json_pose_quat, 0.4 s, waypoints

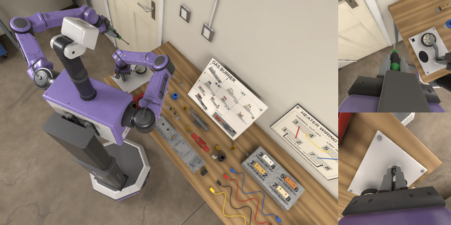R 423 84 46, 0 0 -100, -35 94 0, 12. L 602 239 211, 40 -42 -82, -85 -50 -16, 25. Base. Camera -275 -451 1250, 44 13 -89, 40 -92 7
{"right": {"position": [0.423, 0.084, 0.046], "rotation": [0.002, -0.178, 0.984, -0.001], "gripper": 0.012}, "left": {"position": [0.602, 0.239, 0.211], "rotation": [0.081, 0.816, -0.493, 0.292], "gripper": 0.025}, "base": [0.000, 0.000, 0.000]}

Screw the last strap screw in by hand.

{"right": {"rotation": [0.002, -0.153, 0.988, -0.001], "gripper": 0.004}, "left": {"position": [0.602, 0.239, 0.212], "gripper": 0.009}}
